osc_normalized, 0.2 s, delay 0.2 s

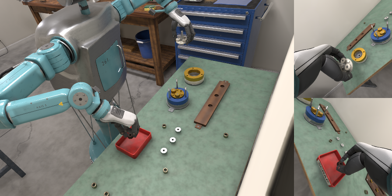R 422 -344 62, 0 0 -100, 97 25 0, 6, tips 15 32 124, 16 62 125, 7 45 63. L 468 166 168, 1 -1 -100, -97 25 -1, 48, tips 16 -14 124, 24 -77 125, 7 -78 125. Base. Camera 722 -700 606, -38 66 -65, 91 39 -14

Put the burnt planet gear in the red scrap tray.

[0.003, 0.005, -0.095, 0.000, 0.000, 0.000, 1.00, 0.000, 0.000, 0.000, 0.000, 0.000, 0.000, 0.000, 0.000, 0.000, 0.000, 0.000, 0.000, 0.000, 0.000, 0.000, 0.30, 0.000, 0.000, 0.000, 0.000, 0.000, 0.000, 0.000, 0.000, 0.000, 0.000, 0.000, 0.000]
